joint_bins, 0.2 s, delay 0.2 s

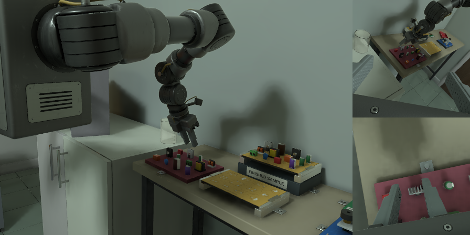R joints 100 9 -126 95 -59 -19 8, 611 -133 73, 44 -10 -89, -22 -98 0, 33. L joints -8 65 40 135 -56 30 -87, 387 311 333, 42 -86 -28, -86 -47 17, 110. Torso joints 807. Base. Camera -278 -702 387, 79 57 -21, 59 -81 3

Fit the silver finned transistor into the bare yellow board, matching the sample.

122 129 127 127 129 121 127 76 128 128 128 128 128 128 128 255 128 128 128 128
